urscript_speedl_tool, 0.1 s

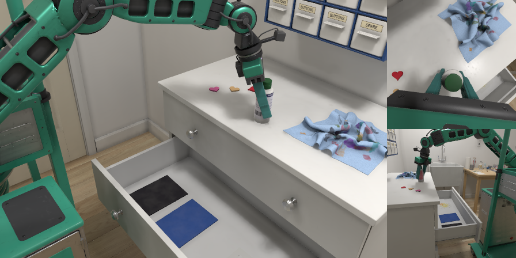R 207 540 894, 34 94 -4, -11 0 -99, 44. Camera 918, 0 56 83, 100 0 0

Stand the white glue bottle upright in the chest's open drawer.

speedl(in_tool([0.005, -0.001, 0.001, 0.00, 0.00, 0.00]), a=5)
rq_move(188)
